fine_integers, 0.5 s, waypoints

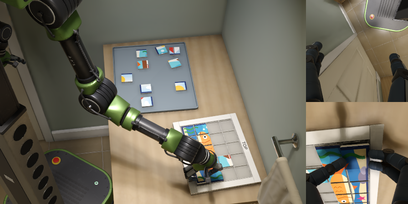R 167 -687 839, 0 0 -100, -65 76 0, 38, tips 0 -27 129, 12 28 131, -12 27 131. L 156 225 915, 21 1 -98, -98 -5 -21, 126, tips 0 75 145, 12 -74 147, -12 -74 147. Base. Camera -559 -908 2253, 53 31 -79, 51 -86 0
16720,-68736,83885,10948,-29441,-7,3781,0,-2744,12872,1151,2750,13056,-1152,2744,13051,15599,22503,91467,-21601,20509,-2149,12610,0,7516,14544,1152,-7408,14653,-1151,-7408,14653,0,0,0

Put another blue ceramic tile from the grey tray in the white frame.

16905,-68684,82476,10962,-29431,-4,2305,0,-2238,12674,1152,2280,12911,-1152,2272,12906,15655,22572,91441,-21602,20483,-2196,12610,0,7520,14542,1151,-7410,14652,-1152,-7410,14652,-3,1,2
